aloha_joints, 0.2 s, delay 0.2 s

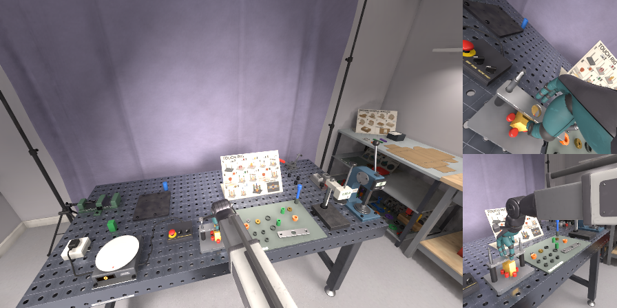R joints -13 85 105 -5 -50 8, 720 157 957, -3 -2 -100, 99 12 -3, 49, tips 15 15 122, 24 79 123, 6 80 123, -8 28 71, -18 31 63. Torso joints 712. Base. Camera 45 161 1720, 88 -11 -47, -12 -99 0
[-0.227, 1.483, 0.105, -0.094, -0.875, 0.141, 0.53, 0.015, 0.015, 0.122, 0.024, 0.079, 0.123, 0.006, 0.080, 0.123, -0.008, 0.028, 0.071, -0.018, 0.031, 0.063, 0.712, 0.000, 0.000, 0.000]

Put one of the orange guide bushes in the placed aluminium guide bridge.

[-0.184, 1.526, 0.136, -0.060, -0.914, 0.082, 0.53, 0.015, 0.015, 0.122, 0.024, 0.079, 0.123, 0.006, 0.079, 0.123, -0.008, 0.032, 0.078, -0.018, 0.032, 0.069, 0.712, 0.000, 0.000, 0.000]
